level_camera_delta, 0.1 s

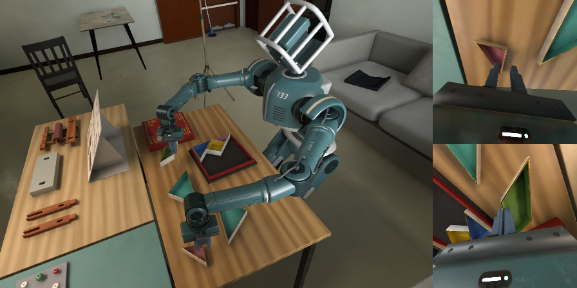R -258 760 903, 0 100 -1, -100 0 3, 2. L -106 787 442, 0 100 0, 97 0 23, 24. Base. Camera 858, -5 63 77, 100 8 0

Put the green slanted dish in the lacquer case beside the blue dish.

R550497497500484499498 L500500500 B500500500
